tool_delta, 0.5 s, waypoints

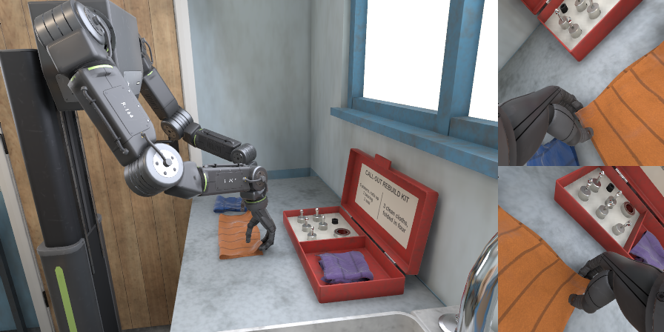R -7 484 856, -47 88 -4, 88 47 8, 24, tips 12 21 104, 18 57 105, 3 57 105, -11 56 102, -24 58 92. L -28 483 1076, -47 88 -4, -88 -47 -9, 23, tips 13 -21 104, 17 -57 105, 3 -57 105, -11 -57 102, -23 -58 92. Base. Camera 514, -1 28 96, 100 5 0

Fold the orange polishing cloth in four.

R500514474494500500498t500500500i500500500m500499501r500500500l500499500 L500488473508500500499t500500500i500499500m500501500l500500500 B500500500
